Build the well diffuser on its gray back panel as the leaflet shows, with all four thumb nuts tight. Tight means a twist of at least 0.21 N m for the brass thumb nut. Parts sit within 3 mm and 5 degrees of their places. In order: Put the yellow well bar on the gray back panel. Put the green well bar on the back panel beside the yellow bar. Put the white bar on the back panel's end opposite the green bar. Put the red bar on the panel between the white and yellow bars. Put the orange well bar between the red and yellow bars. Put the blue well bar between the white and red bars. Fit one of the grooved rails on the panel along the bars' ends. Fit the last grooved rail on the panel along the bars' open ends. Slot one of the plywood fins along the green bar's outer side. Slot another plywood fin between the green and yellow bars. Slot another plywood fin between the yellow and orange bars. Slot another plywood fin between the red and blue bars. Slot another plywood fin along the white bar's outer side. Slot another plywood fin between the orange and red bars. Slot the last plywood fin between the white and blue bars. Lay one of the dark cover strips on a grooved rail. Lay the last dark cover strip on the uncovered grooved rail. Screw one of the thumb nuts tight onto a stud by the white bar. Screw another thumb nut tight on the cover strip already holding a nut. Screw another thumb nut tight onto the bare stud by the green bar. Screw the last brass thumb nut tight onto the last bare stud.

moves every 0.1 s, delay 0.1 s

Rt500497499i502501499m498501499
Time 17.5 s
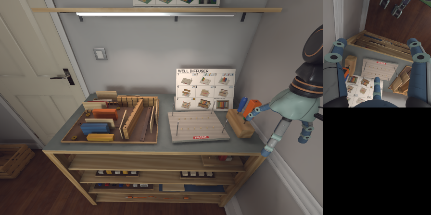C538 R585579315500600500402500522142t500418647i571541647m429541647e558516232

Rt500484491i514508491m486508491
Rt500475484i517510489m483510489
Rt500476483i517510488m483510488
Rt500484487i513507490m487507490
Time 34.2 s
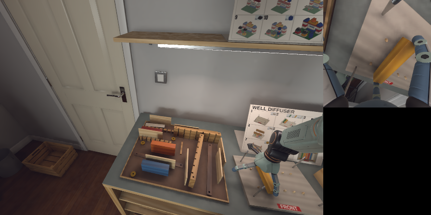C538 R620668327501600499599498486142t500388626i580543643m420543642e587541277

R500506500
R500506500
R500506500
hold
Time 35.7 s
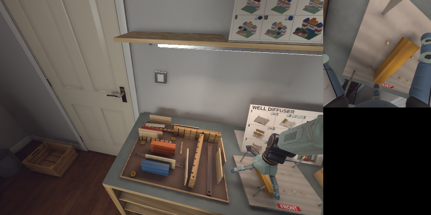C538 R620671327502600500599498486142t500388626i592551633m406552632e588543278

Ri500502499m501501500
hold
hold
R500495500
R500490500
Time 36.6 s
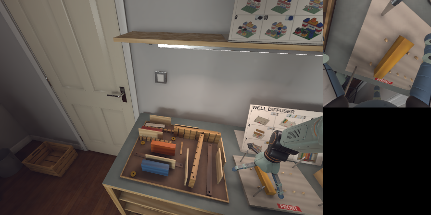C538 R620664327502600500599498486142t500388626i592553632m407553632e586539275

R500489500
hold
hold
hold
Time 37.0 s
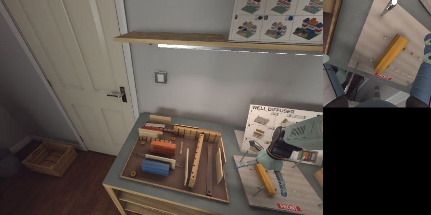C538 R620661327502600500599498486142t500388626i592553632m407553632e585538274

Ri501501499m499501499
hold
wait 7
R500492500
R499482501500499500500
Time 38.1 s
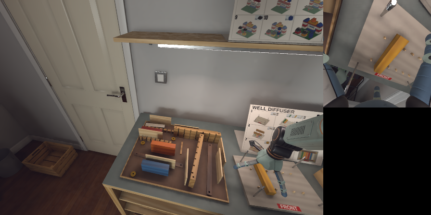C538 R620660327502600500599498486142t500388626i593554631m407554631e585537273

R495474505499496500500
R490471512499493500500
R482473523500486501500
R474479532500480501500
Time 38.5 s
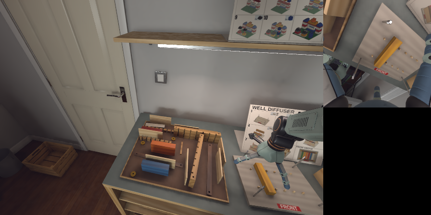C538 R614647334502600500600498503142t500388626i593554631m407554631e580533271

R469488537499477500500
R467495540499475500500
R466501542500474501500
R466504542500474501500
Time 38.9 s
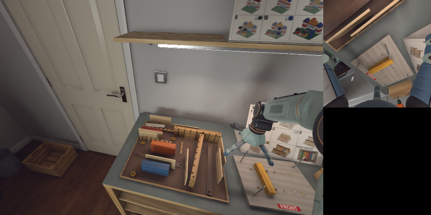C538 R601645350502600499593498536142t500388626i593554631m407554631e575538279

R467506541500474501500
R467506541500474501500
R467506541500475501500
R467507540501475500500
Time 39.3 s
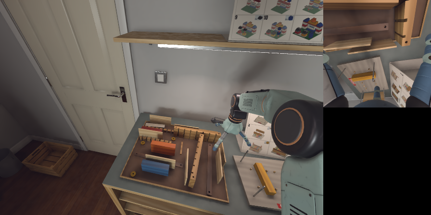C538 R586647368501600499572500569142t500388626i593554631m407554631e570549291

R467508540501475500500
R467507540500475501500
R469508538500477501500
R471510535501479501500
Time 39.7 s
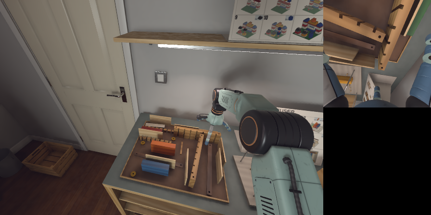C538 R570651387501600499538501593142t500388626i593554631m407554631e563565302

R477510529501482501500
R483510522501486500500
R489510513501492500500
R495509506501496500500
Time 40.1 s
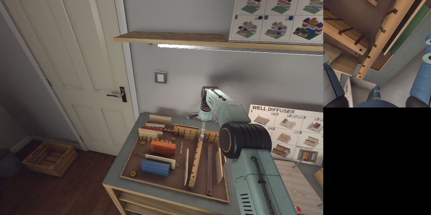C538 R563655395500600499520500598142t500388626i593554631m407554631e559581309

R499504503
R500501501
hold
hold
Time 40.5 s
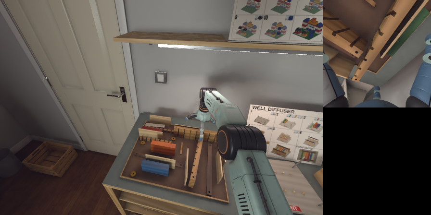C538 R563656395500600500520500598142t500388626i593554631m407554631e559582309

B500501500
B500505500
B500513500
B500520500
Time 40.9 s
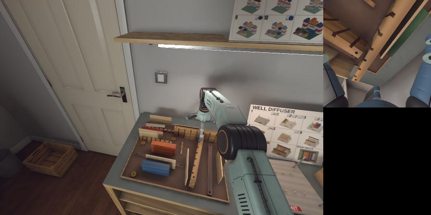C538 R563656396500600500520500598142t500388626i593554631m407554631e560582309

B500526500
B500528499
B500527499
B500523500
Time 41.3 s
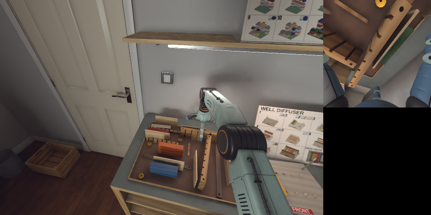C538 R563656395500600500520500598142t500388626i593554631m407554631e560581309

B500515500
B500506500
hold
hold
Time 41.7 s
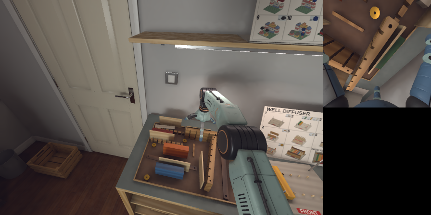C538 R563656395500600500520500598142t500388626i593554631m407554631e559582309

hold
hold
hold
R500500500
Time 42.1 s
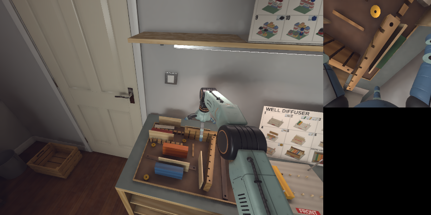C538 R563656395500600500520500598142t500388626i593554631m407554631e559581309

hold
hold
R500505499
R501509499
R501509499
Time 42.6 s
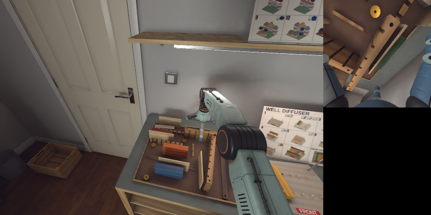C538 R563657395500600500520500598142t500388626i593554631m407554631e559582309

R500507499
hold
hold
R500500500
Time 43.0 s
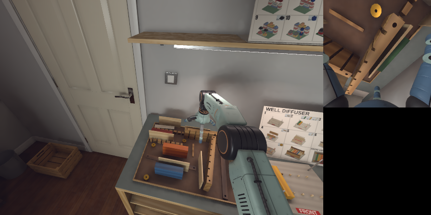C538 R563660395500600500520500598142t500388626i593554631m407554631e559582309

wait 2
R500508500
R499516500
R498521500500501500500
R498523500
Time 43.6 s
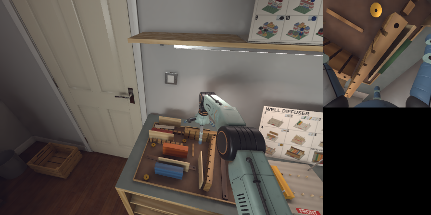C538 R563666395500600500520500598142t500388626i593554631m407554631e559584310

R499519499
R499512500
R499506500500501501500
hold
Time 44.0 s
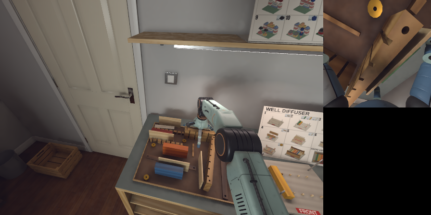C538 R562672395500600500521500598142t500388626i593554631m407554631e559587311

R501500500500500500500
hold
R500500500
hold
Ri489494509m510494509
Rm511494509
Ri489493509m511494509
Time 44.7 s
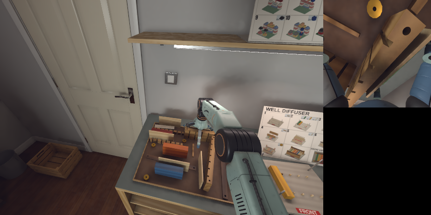C538 R562672395500600500521500598142t500388626i589552635m410552635e559587311

Ri489493508m512493508
Ri488493507m512493507
Ri488493507m512493507
Ri488494506m513494506
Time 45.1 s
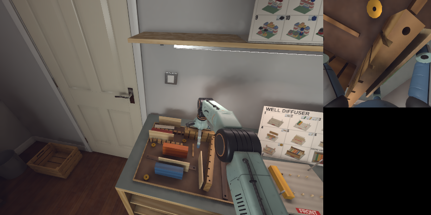C538 R562671395500600500521500598142t500388626i581545642m419545642e559587311

Rm514496506
Ri488497506
hold
Rm512498505
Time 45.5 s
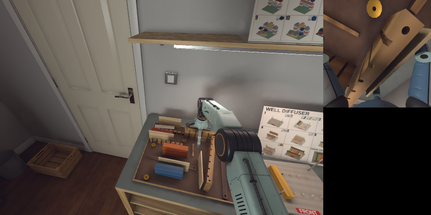C538 R562671395500600500521500598142t500388626i581543642m421543643e559587311

Ri487497506
hold
R500500501
R501498503
R501496504
R500493502
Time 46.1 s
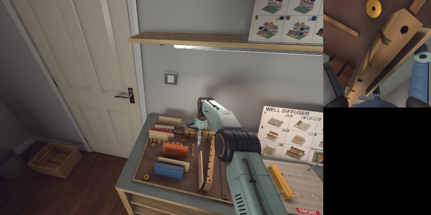C538 R562671396500600500521500598142t500388626i581543643m421543643e559589311

R500490500
R500487500
R500489501
R500494500
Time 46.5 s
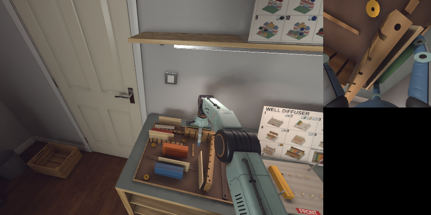C538 R562666396500600500521500598142t500388626i581543643m421543643e559587311

hold
R500500500
hold
Rm505499502
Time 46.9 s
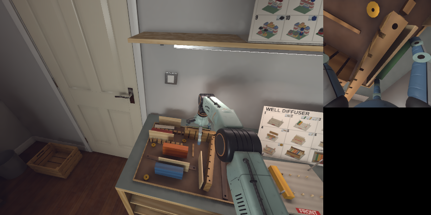C538 R562666396500600500521500598142t500388626i570541648m431542647e559587311

hold
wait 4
Ri509504495m487505494
Ri512506494
Ri512506493m487505493
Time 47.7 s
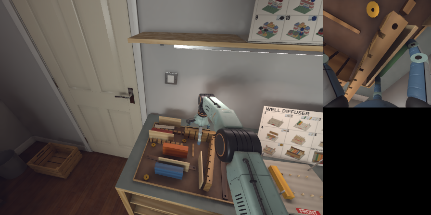C538 R562666396500600500521500598142t500388626i575543645m425544644e559587311

Ri511506493m488506492
Ri509505494m489506492
Ri509505493m489506492
Ri507504494m491505492
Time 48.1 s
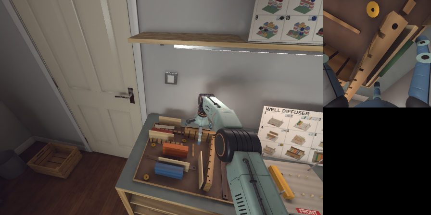C538 R562666396500600500521500598142t500388626i587550637m412551636e559587311

hold
Ri505503495
Ri504502496
hold
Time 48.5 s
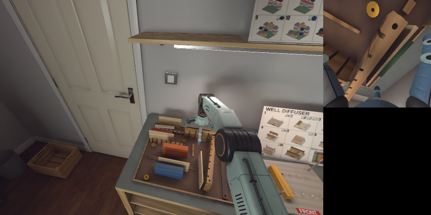C538 R562666396500600500521500598142t500388626i593553632m406554630e559587311

hold
R498503498
R497507496500499500500
R498510497
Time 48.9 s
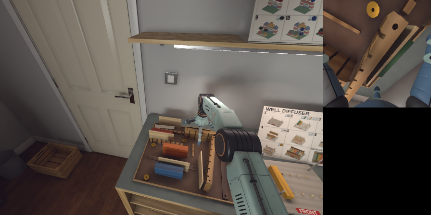C538 R562667395500600500521500598142t500388626i594554630m406554630e559586310

R499512499
R500512500
R500509501
R500506500
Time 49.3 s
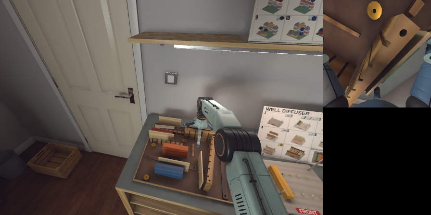C538 R562672395500600500520500598142t500388626i594554630m406554630e559588311

R500505500
hold
R500501500
hold
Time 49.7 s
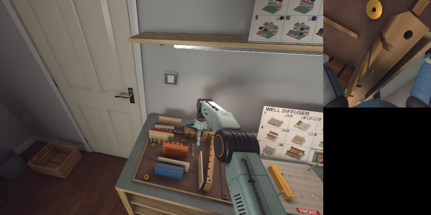C538 R562673395500600500520500598142t500388626i594554630m406554630e559588311

hold
Ri495497505m505497505
Ri485491512m514492511
Ri484491512m516491512
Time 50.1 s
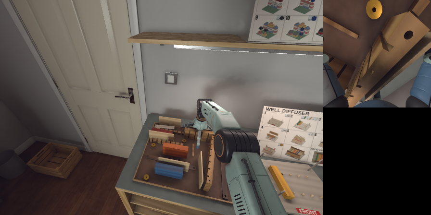C538 R561673395500600500520500598142t500388626i586550637m413550637e559588311

Ri483491511m517490511
Ri482490509m517490509
Ri482491509m518491509
Ri482493508m518493508
